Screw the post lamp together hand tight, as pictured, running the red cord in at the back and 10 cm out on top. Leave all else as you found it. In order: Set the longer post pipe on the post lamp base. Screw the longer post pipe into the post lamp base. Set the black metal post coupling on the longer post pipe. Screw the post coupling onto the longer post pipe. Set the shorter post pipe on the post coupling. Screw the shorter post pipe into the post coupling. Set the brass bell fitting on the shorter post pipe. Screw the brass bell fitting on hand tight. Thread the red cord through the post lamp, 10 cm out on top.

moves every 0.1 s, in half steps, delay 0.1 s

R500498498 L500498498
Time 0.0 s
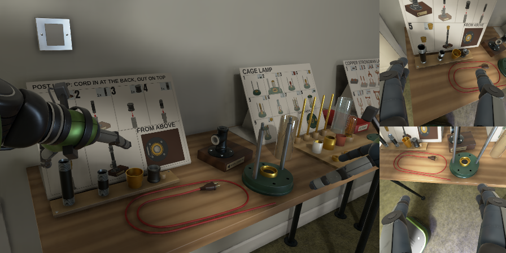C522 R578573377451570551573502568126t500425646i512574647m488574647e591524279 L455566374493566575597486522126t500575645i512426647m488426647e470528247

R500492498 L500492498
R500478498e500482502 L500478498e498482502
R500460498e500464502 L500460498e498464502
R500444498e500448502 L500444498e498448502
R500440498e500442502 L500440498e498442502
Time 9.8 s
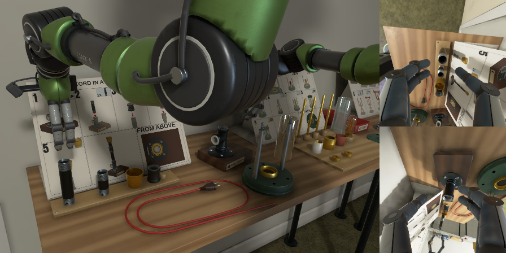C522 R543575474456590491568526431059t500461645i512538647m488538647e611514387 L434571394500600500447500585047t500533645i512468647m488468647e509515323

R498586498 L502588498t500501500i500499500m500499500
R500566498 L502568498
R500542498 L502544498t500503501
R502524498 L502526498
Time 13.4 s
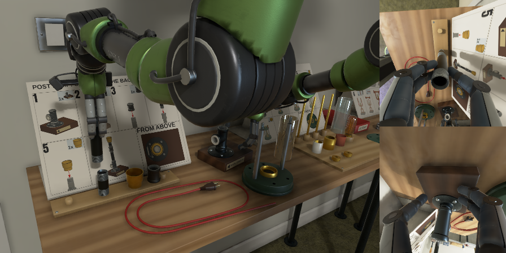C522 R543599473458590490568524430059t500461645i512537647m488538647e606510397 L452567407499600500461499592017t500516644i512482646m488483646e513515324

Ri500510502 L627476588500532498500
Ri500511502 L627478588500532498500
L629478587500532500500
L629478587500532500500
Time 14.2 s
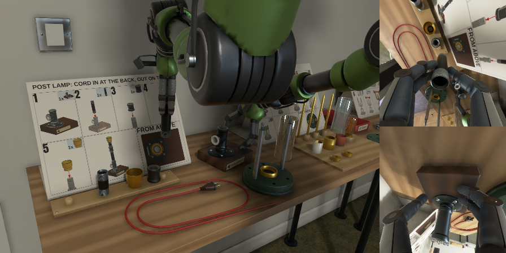C522 R543599474458590491568524430059t500461645i512537647m488538647e606510397 L491561434499600500496500600017t500516644i512482646m488483646e516514333

L627476588500532498500
L627482588500532500500
L626488586500532500500
Ri500512501 L619500581502530500500
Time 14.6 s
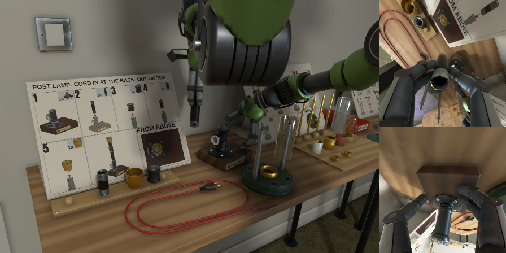C522 R543599474458590491568524430059t500461645i512537647m488538647e606510397 L511558448499600500513500599017t500516644i512482646m488483646e518511344

Ri500513501 L608510573502528498500
L586514557502522498500
L564514544500518498500
L540508526
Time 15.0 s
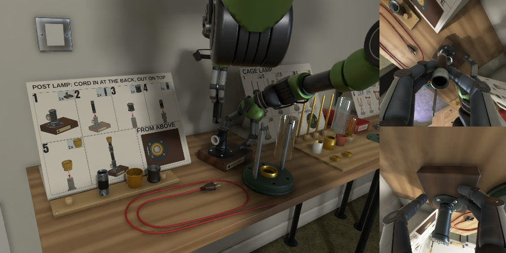C522 R543599474457590490567525430059t500461645i512538646m488538647e606510397 L527559459500600500528500596017t500516644i512482646m488483646e522506355

L524504515500506500500
Ri500513502
L507500503502502500500
hold
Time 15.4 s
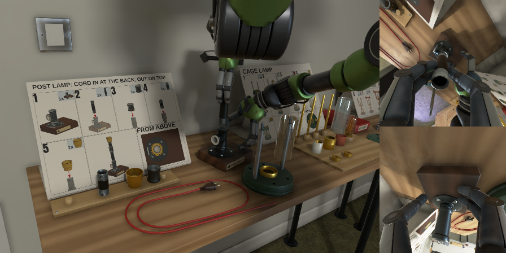C522 R543599474457590491567525430059t500461645i512538646m488538647e606510397 L531560462500600500531500595017t500516644i512482646m488483646e523504359

hold
hold
Ri500514502
hold
L498500500
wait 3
L502510502498500500500
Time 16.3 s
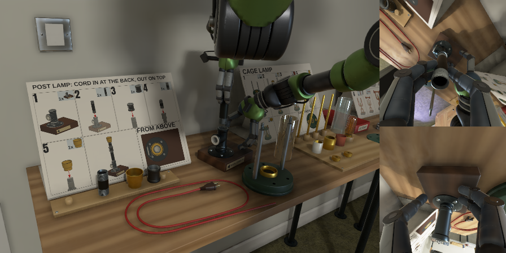C522 R543599474457590491567525430059t500461645i512538646m488538647e606510397 L531560462500600500531500595017t500516644i512482646m488483646e523504359

L505520503
Ri500515503 L505524503
L502522502
L502516500
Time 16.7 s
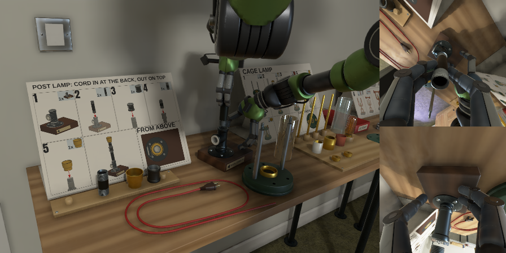C522 R543599474457590491567525430059t500461645i512538646m488538647e606510397 L531563462500600499531500595017t500516644i512482646m488483646e523504360

L500514500500502500500
L500508500500516500500
Ri500515501 L500504500500536502500
L500504498500570502500
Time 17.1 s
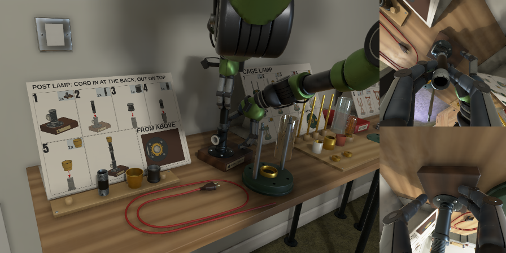C522 R543599474457590491567525430059t500461645i512537647m488538647e606510397 L532565463500600499533500594016t500517644i512482646m488483646e523504360

L500504498498602500500
Ri500516501 L500504498498626500500
L500504498500640498500
L500502498500644498500
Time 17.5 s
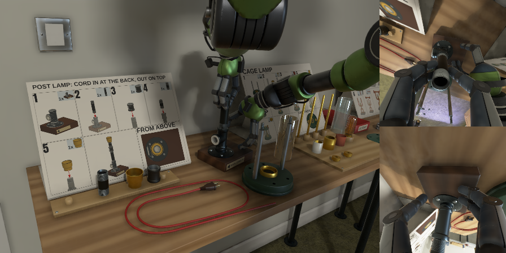C522 R543599474457590491567525430059t500461645i512537647m488538647e606510397 L532565462498600499571502571016t500517644i512482646m488484645e521501365

L500502498499644496500
L500502498499634496500
L500502498499624496500
Ri500517500 L500498498500604498500
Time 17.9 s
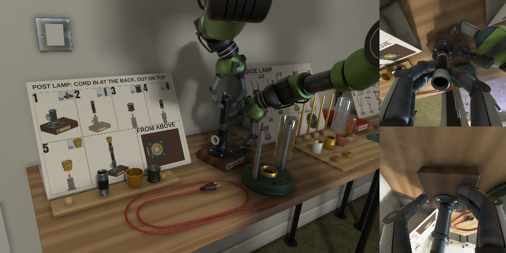C522 R543599474457590491567525431059t500461645i512537647m488538647e606510397 L532565462498600500600502503016t500517644i512482646m488483645e519490378

L500488498498570498500
L500482500
L500482500
L500484500500506500500
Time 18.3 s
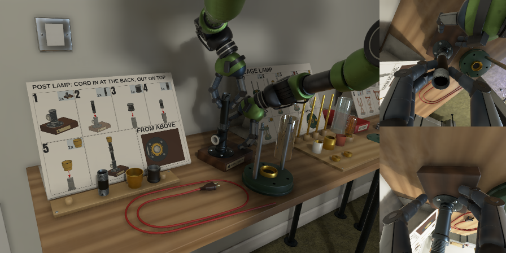C522 R543599474457590491567525430060t500461645i512538646m488538647e606510397 L532565462499600500591501459017t500517645i512482646m488483646e519479387

hold
Lm500507497
Ri500515502
Lt500489496i500509497m500506498
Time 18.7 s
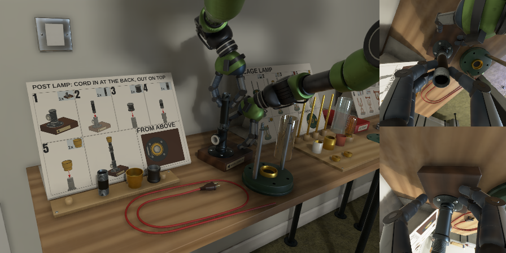C522 R543599474457590491567525430060t500461645i512539646m488538647e606510397 L532564462499600500590501457017t500517645i512483646m488484646e519480387

L500494500500498500500t500493498i500505498m500504499
L500502500500494500500t500499500i500501500m500501500
L498508500500480502500t500501500i500499500m500499500
L500512500502448508500t500502500i500497500m500498500
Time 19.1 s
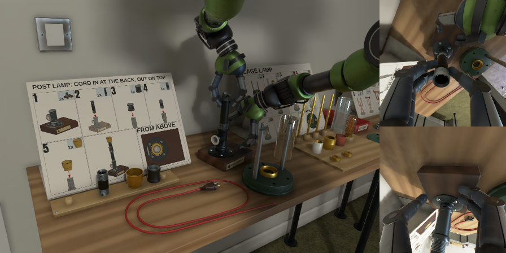C522 R543599474457590491567525431060t500461645i512538646m488538647e606510397 L532564462499600500591501459019t500518645i512482646m488483646e519479387

L502514500503418514500t500503500i500496500m500496500
Ri500516502 L503514497502396518500t500506500i500493500m500494500
L503512497500388520500t500507499m500494500
L504510499498384519500t500505500m500495500
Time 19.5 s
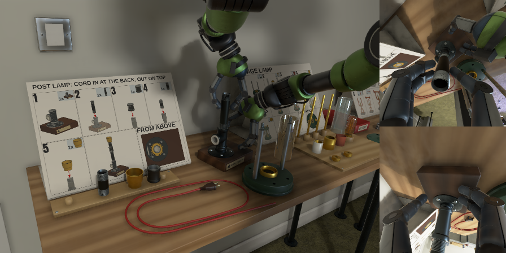C522 R543599474457590491567525430059t500461645i512538646m488538647e606510397 L531566462492600499600508499029t500524646i512477646m488478646e520488380

L504508501497396517500
L505506503498428511500
hold
hold
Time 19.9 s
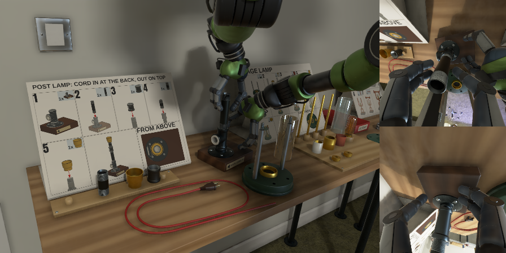C522 R543599474457590491567525431059t500461645i512538646m488538647e606510397 L532567462485599491586517547035t500527645i512475646m488474646e523494374

Ri500517502
hold
hold
Lt500495500i500504500m500504500
L500500498500502500500
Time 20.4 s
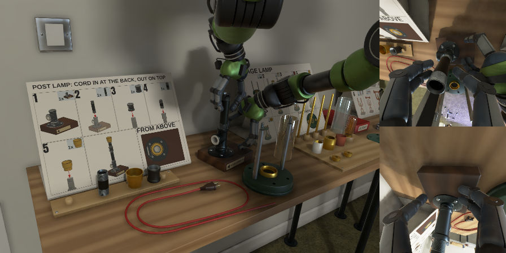C522 R543599474457590491567525430060t500461645i512538647m488538647e606510397 L532567462485598491584517551035t500527645i512475646m488474646e523494374

L500500498500504500500t500495500m500504500
Lt500495500i500504500m500504500
L500498498500504500500t500495500m500504500
L500498500500504500500i500504500m500504500
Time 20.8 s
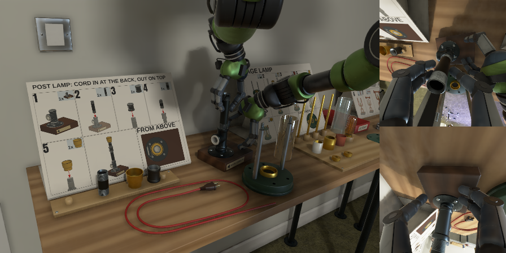C522 R543599474457590491567525430060t500461645i512538647m488538647e606510397 L532567462485598491585517549024t500521646i512479646m488479646e523494373

L500500500500506500500t500499499i500499500m500499500
L500500500500512500500t500494498i500502499m500503499
L499500496500546500500t500489496i500506498m500507498
L499498494500586500500t500483493i500511496m500512496
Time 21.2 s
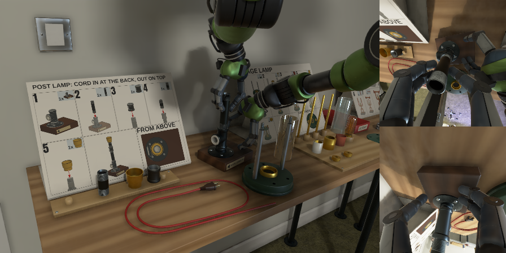C522 R543599474457590491567525430060t500461645i512538647m488538647e606510397 L532567462485598492587517545020t500519645i512481646m488482646e523494374

L499498494500622500500t500482492i500512496m500512496
L499498494500642500500t500482492i500512496
L499498494500654500500t500483493i500511497
Ri500517501 L497498495498658500500t500484494i500510497
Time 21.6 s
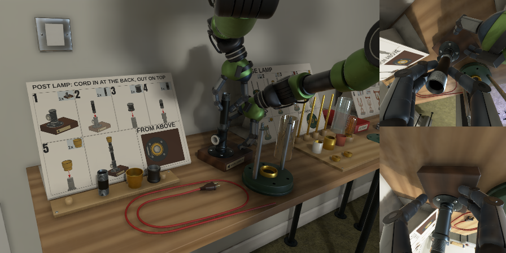C522 R543599474457590491567525430059t500461645i512538647m488538647e606510397 L532567462482598503597518486016t500517644i512483645m488484646e523490378

L497498495498660498500m500510497
L495498495498660498500t500485494i500509497
L495498495498660498500m500509497
Ri500518501 L495498497496660501500t500486495
